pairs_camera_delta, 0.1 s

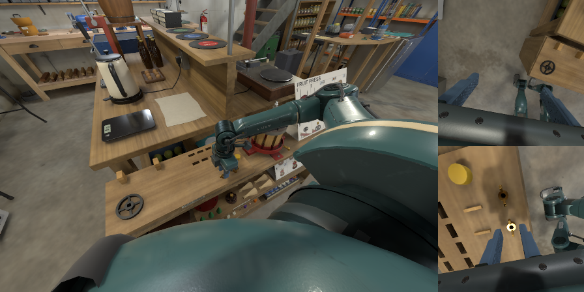R 19 104 591, 0 69 72, 47 64 -61, 30. L -533 32 175, 0 69 72, 82 -42 40, 110. Base. Head -35 46. Camera 557, 0 -69 -72

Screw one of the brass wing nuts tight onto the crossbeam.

R: position x=+0 y=+14 z=+14 rotation rx=+0.0 ry=-0.1 rz=+0.0 | L: position x=+0 y=+0 z=+0 | base forward=+0 left=+0 turn_left=+0.0
